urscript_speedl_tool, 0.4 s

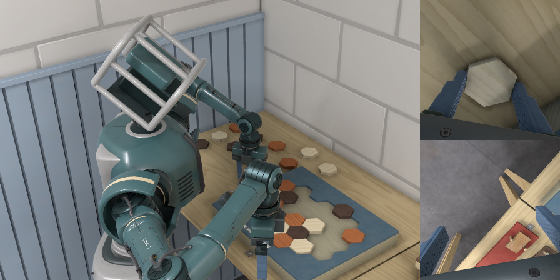R 80 889 1005, 0 100 0, 12 0 99, 110. L 87 1133 1672, -1 100 1, 93 1 -37, 58. Base. Camera 1153, -2 51 86, 100 4 0

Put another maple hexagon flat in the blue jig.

speedl(in_tool([0.000, 0.000, 0.000, 0.00, 0.00, 0.00]), a=5) # right
rq_move(0) # right
speedl(in_tool([-0.002, 0.004, -0.046, 0.00, 0.00, 0.00]), a=5) # left
rq_move(139) # left
set_base([0.000, 0.000, 0.000])
